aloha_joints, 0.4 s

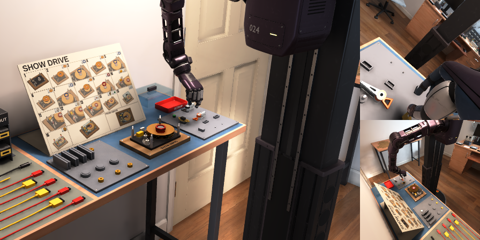R joints -34 81 -71 72 7 47 -23, -59 -443 84, 1 0 -100, -15 99 0, 9, tips 13 24 104, 13 55 105, 6 36 62, -8 34 55, -17 33 50. Torso joints 915. Base. Camera 1024 763 754, -59 -69 -41, -78 63 6
[-0.590, 1.409, -1.233, 1.251, 0.120, 0.816, -0.402, 0.11, 0.013, 0.024, 0.104, 0.013, 0.055, 0.105, 0.006, 0.036, 0.062, -0.008, 0.034, 0.055, -0.017, 0.033, 0.050, 0.915, 0.000, 0.000, 0.000]

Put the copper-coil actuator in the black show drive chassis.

[-0.547, 1.371, -1.278, 1.227, -0.156, 0.717, -0.481, 0.11, 0.013, 0.025, 0.104, 0.013, 0.055, 0.105, 0.005, 0.036, 0.062, -0.008, 0.034, 0.055, -0.017, 0.033, 0.050, 0.915, 0.000, 0.000, 0.000]
